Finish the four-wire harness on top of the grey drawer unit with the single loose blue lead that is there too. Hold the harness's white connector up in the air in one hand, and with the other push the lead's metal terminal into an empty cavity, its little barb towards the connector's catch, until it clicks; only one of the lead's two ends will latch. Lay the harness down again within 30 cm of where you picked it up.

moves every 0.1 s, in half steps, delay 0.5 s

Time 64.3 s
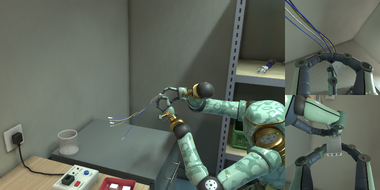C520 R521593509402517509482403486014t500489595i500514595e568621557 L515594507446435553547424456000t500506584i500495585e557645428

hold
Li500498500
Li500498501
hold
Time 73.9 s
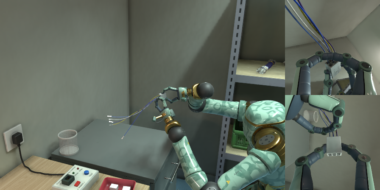C520 R521593509402517509482403486014t500489595i500514595e568621557 L513594506455432558534427440000t500504584i500497585e559654432

L497504500509516470500
L496500502510516471500
L496500502508514474500
L500498500504510484500
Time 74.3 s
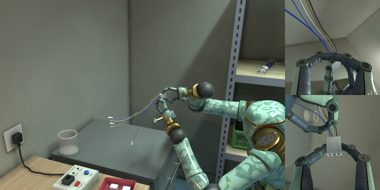C520 R521593509402517509482403486014t500489595i500514595e568621557 L514596505453434558524427436000t500506584i500497584e560654430

L503498500503504494500
hold
hold
hold
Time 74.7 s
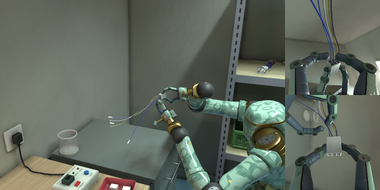C520 R521593509402517509482403486014t500489595i500514595e568621557 L513597505446441560500428430008t500509584i500491585e559650427

L501498501
hold
hold
hold
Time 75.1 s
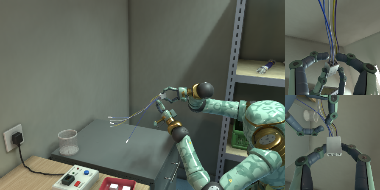C520 R521593509402517509482403486014t500489595i500514595e568621557 L513597505446442561497429429008t500509584i500490585e559650427

hold
hold
hold
hold
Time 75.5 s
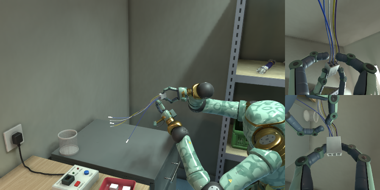C520 R521593509402517509482403486014t500489595i500514595e568621557 L512597505446442561497429429008t500509584i500490585e559650427

L497494503
L495490506
hold
L503496503
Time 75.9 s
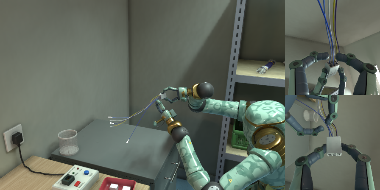C520 R521593509402517509482403486014t500489595i500514595e568621557 L512597505446442561497429429008t500509584i500490585e559650427

hold
hold
Lt500496500i500504500
Lt500495500i500505500
